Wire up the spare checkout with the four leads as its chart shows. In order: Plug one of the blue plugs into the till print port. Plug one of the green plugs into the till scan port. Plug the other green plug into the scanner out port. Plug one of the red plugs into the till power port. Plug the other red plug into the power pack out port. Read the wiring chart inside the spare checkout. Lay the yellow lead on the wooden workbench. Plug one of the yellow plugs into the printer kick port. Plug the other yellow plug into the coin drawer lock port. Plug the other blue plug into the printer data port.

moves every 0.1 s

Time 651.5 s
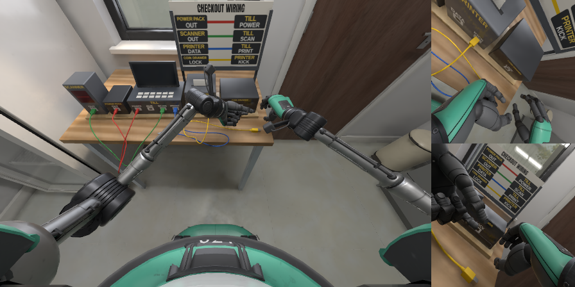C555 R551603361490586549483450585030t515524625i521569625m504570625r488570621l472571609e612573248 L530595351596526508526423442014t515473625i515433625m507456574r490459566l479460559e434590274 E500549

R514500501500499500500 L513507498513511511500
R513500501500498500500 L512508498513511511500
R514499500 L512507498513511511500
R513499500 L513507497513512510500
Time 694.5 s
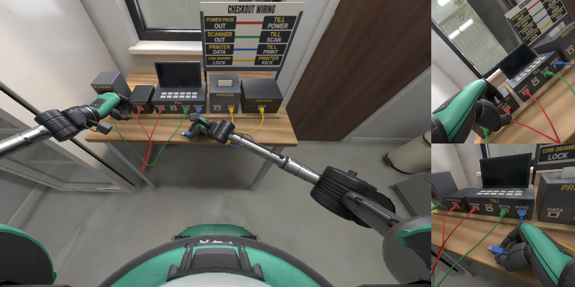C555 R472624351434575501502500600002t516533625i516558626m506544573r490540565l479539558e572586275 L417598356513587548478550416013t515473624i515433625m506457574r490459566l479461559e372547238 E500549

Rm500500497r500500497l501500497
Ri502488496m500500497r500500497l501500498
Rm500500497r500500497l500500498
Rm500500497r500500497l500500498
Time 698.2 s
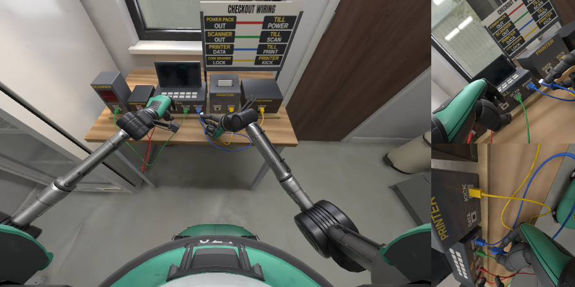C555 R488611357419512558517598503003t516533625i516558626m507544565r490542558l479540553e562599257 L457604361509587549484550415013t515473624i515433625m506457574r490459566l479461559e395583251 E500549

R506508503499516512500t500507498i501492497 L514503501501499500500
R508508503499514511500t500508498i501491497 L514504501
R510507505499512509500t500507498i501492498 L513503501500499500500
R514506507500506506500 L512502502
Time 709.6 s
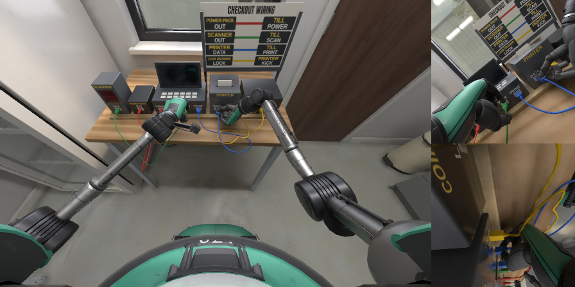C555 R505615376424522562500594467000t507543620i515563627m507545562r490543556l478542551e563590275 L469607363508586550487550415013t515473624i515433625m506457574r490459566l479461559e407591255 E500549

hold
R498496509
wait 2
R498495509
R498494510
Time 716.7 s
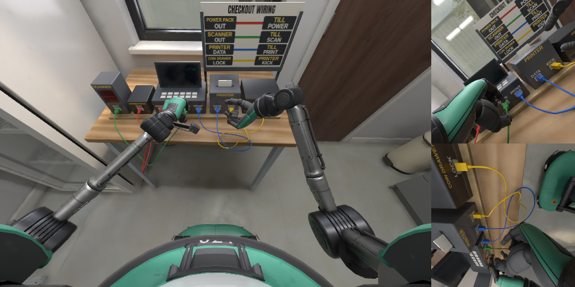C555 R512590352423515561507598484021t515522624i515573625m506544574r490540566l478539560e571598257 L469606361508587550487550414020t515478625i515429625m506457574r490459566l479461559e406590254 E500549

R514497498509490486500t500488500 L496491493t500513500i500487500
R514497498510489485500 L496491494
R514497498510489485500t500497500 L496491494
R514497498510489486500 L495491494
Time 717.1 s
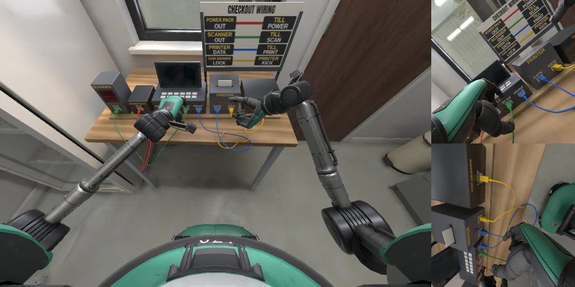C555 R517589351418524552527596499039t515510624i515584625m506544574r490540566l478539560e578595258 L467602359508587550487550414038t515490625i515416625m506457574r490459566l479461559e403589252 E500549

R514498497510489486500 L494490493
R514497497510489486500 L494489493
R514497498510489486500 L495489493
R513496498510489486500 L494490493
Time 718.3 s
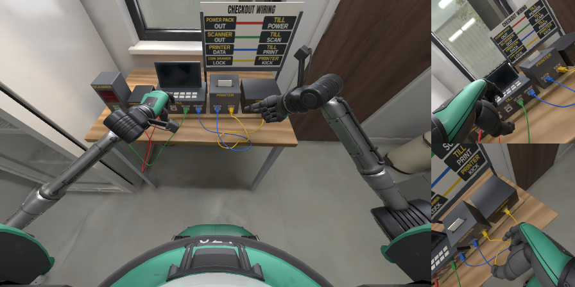C555 R533587347423557530562556554039t515509624i515584625m506544574r490540566l478539560e599584256 L458592351508586550486550415039t515491625i515416625m506457574r490459566l479461559e392582247 E500549

R512496497510489486500e518486494 L489495494501501500500
R512497497510490486500 L488495494
R513496497510490486500 L488495494500501500500e486485492
R513497497510489486500 L489495494e486484493
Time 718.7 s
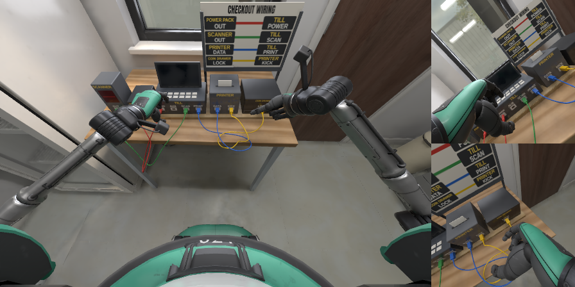C555 R539587345431567527562535570039t515509624i515584625m506544574r490540566l478539560e606579253 L454590349509586550485551415039t515491625i515416625m506457574r490459566l479461559e387578243 E500549

R512497497510489485500 L488496495500501500500
R512498496510489485500 L488497495500501500500
R512497496510489486500 L487497495501502500500
R513497496510489486500 L488497494
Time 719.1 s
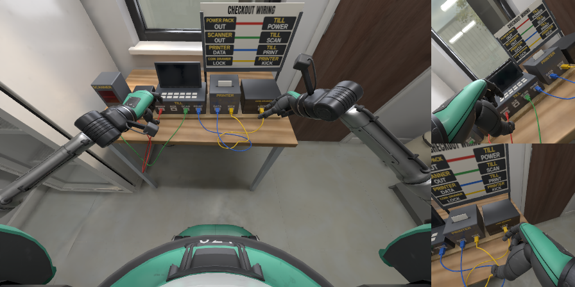C555 R544586344442577527555513583039t515509624i515584625m506544574r490540566l478539560e612573249 L449589347510586550483551416039t515491625i515416625m506457574r490459566l479461559e382572240 E500549

R512498497510489486500 L488496494
R512498496510489486500 L488496495500501500500
R512497496510489486500 L488496495
R512497496509489486500 L487497495500501500500
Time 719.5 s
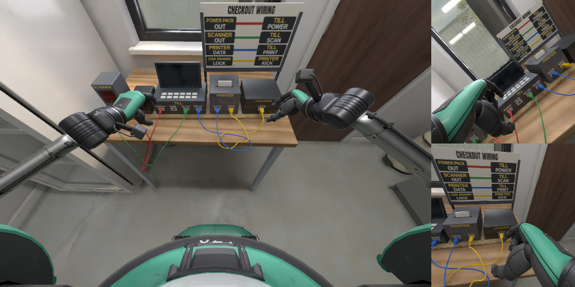C555 R549586343453583530542491591039t515509624i515584625m506544574r490540566l478539560e618566243 L444587345511586551482552416039t515491625i515416625m506457574r490459566l479461559e378565236 E500549

R512497496510489486500 L488496494500501500500
R512498496510489486500 L487496495
R513499496510489486500 L488496495501501500500
R513498496510490486500e513465489 L488497495501501500500
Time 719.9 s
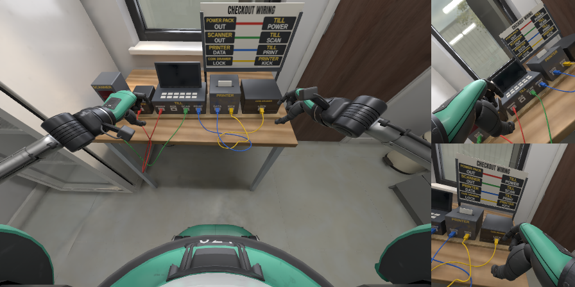C555 R555585342465587535524472593039t515509624i515584625m506544574r490540566l478539560e623556238 L439586343512585551481552417039t515491625i515416625m506457574r490459566l479461559e375558232 E500549

R513498496510490486500 L490497495e494484491
R512498496510489486500 L490497496500501500500e496487492
R512498496510489486500e506435501 L490497496500501500500e498491491
R511499495509489486500e501435504 L490498496500501500500
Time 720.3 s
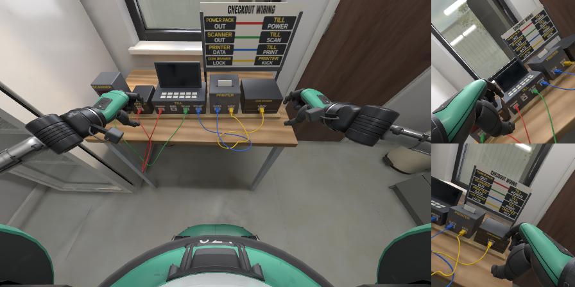C555 R560584340477587543503457590039t515509624i515584625m506544574r490540566l478539560e627536236 L435585341512585551480553417039t515491625i515416625m506457574r490459566l479461559e373553228 E500549

R513498496509489486500e497448502 L491498496
R511500496508490487500 L490497496500501500500
R511500496507491489500 L491497496
R507500497505495493500 L494498497
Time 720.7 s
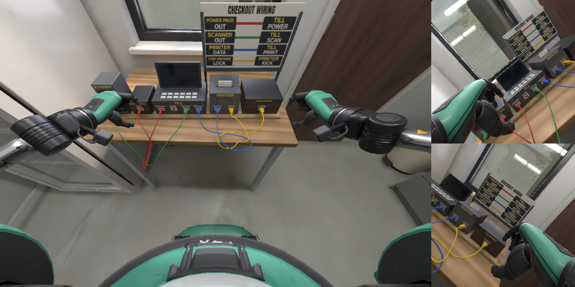C555 R565584339486585550482448583039t515509624i515584625m506544574r490540566l478539560e626520235 L431584339513585551479553418039t515491625i515416625m506457574r490459566l479461559e373552224 E500549

R504499499502498497500
R500500500
hold
hold
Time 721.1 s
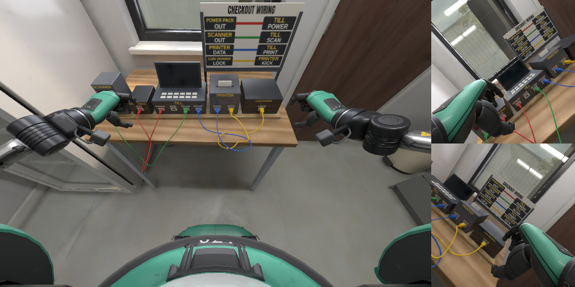C555 R566584339487585551479447582039t515509624i515584625m506544574r490540566l478539560e626519235 L430584339513585551479553418039t515491625i515416625m506457574r490459566l479461559e373552223 E500549

hold
hold
hold
L500500500
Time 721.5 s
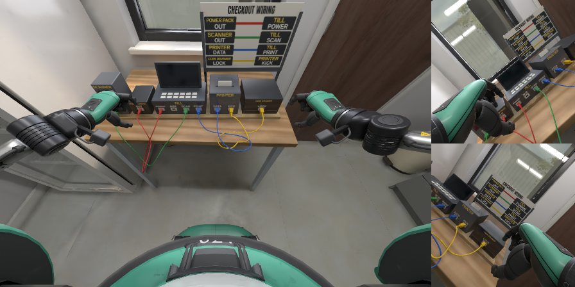C555 R565584339487585551479447582039t515509624i515584625m506544574r490540566l478539560e626519235 L431584339513585551479553418039t515491625i515416625m506457574r490459566l479461559e373552223 E500549

hold
hold
hold
hold
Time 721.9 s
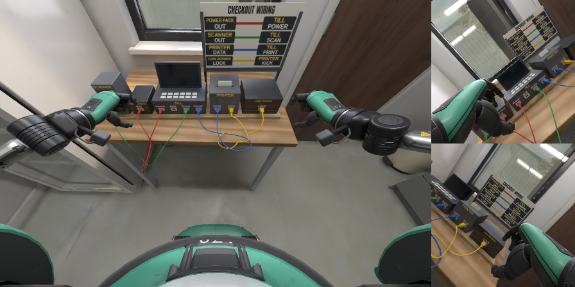C555 R565584339487585551479447582039t515509624i515584625m506544574r490540566l478539560e626520235 L431584339513585551479553418039t515491625i515416625m506457574r490459566l479461559e373552223 E500549

done
